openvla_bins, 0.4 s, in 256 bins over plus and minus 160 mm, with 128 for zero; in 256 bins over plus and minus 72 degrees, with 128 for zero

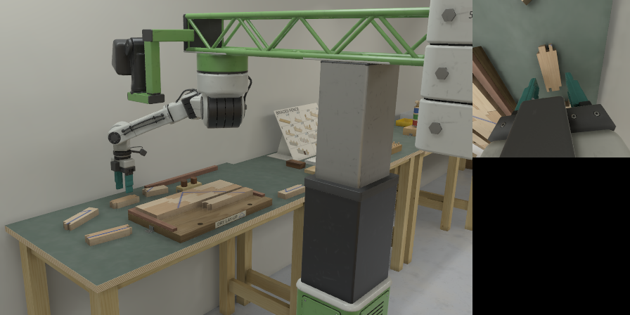R -442 119 1873, -1 97 26, -73 -18 65, 56. Base. Camera 677, 1 -97 -26

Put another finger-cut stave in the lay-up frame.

129 160 136 128 128 128 151 128 128 128
